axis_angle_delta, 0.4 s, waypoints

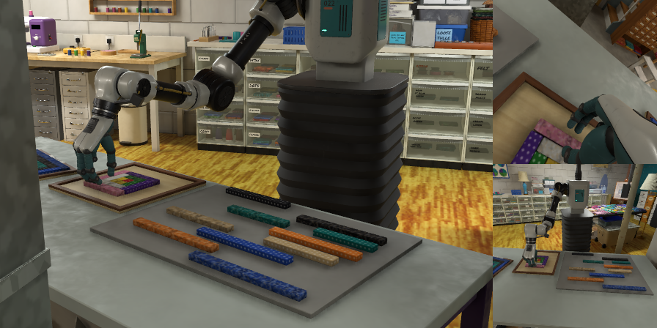R 560 -409 887, -21 7 -97, 94 -27 -22, 26, tips 15 26 124, 24 67 126, 6 67 125, -10 40 65, -22 40 57. Base. Camera 1695 511 1316, -87 -42 -27, -43 90 0

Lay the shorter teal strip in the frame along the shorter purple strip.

position: 5.2 14.2 1.3; rotation: -0.27 -0.45 -0.85 21.3; gripper: 2.5; thumb: -0.1 0.1 0.0; index: 0.0 0.0 0.0; middle: 0.0 0.0 0.0; ring: 0.0 0.0 0.1; little: 0.1 -0.1 0.3
base: 0.0 0.0 0.0
